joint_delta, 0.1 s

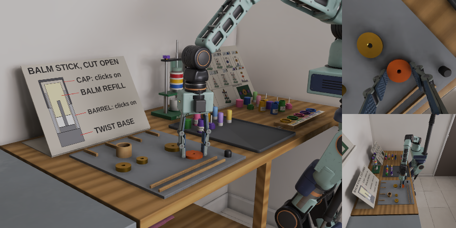R joints -59 63 12 74 -15 45 107, 271 554 31, 0 1 -100, -53 -85 0, 55. Torso joints 384. Base. Camera -426 1430 441, 65 -72 -26, -74 -67 1

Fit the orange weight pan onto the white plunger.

R500499500501500501500492 B500500500
